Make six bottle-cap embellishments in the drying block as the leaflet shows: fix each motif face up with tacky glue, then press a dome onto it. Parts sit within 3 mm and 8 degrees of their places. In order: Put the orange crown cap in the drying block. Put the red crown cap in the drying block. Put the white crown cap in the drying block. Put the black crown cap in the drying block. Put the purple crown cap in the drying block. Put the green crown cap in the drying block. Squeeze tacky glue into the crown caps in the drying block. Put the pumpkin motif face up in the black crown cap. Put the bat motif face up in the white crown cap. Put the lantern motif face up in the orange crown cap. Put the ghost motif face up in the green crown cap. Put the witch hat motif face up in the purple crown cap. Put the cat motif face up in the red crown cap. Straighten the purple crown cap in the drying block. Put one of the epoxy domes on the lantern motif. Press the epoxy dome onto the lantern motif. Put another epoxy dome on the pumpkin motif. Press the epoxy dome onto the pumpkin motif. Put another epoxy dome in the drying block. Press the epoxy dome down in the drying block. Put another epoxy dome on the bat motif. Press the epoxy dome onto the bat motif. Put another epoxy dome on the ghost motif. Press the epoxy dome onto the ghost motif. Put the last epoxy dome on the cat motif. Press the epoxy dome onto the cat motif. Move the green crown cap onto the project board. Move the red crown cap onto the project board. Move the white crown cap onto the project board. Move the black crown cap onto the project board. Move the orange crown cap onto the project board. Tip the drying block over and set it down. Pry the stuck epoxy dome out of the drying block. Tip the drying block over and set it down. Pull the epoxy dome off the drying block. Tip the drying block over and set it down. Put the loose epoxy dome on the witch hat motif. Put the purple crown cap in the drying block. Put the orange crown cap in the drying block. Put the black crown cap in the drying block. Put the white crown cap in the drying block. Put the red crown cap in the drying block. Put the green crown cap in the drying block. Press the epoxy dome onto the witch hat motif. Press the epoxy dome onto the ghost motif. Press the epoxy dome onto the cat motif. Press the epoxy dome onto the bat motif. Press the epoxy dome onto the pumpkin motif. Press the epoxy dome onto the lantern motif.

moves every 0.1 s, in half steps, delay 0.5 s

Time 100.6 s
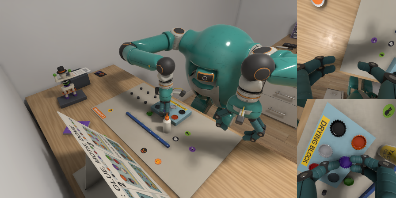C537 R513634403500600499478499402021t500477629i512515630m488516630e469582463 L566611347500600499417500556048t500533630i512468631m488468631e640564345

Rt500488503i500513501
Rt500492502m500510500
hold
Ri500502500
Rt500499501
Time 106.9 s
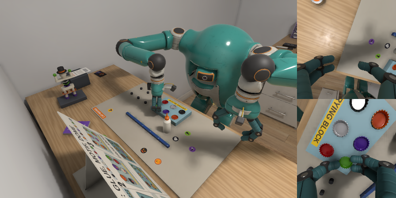C537 R504634413500600500483500401022t500477629i512516630m488517630e463582475 L562611349493600504411492544056t500536634i512463636m488463636e640564345

R489452512t500496501 L431518542559432519500
R477438528i500503500m500503500 L429518543563434518500
R456432552 L432516540566440515500e487518493
R439434571t500501499 L436516539565450512500
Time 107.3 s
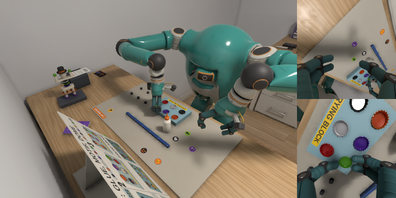C537 R504633413500600500483500401030t500474629i512520630m488521630e463582475 L549614357470594517405470495058t500538636i512463637m488463637e641565345

R429446584 L451512528550464508500
R425462589e487472611 L469510518533478506500
R428480589 L486504509516490504500
R427492590
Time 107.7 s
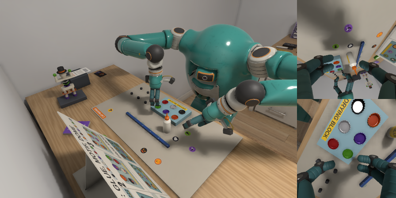C537 R502623416500600500483500401048t500466630i512532630m488531630e462576478 L533618366444576532428473436058t500538636i512463637m488463637e641570344

R427500590
R426502587 L500500500500500500500
R429500584
R435500579
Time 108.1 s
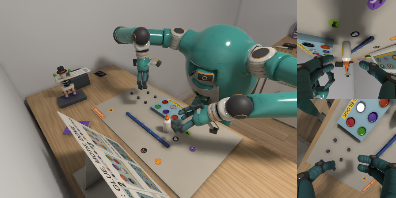C537 R485611436500600499483499401047t500467629i512532630m488532630e458569507 L521620373429558540451500413058t500538636i512463637m488463637e637574342

R450500560
R469500536
R485500516
hold
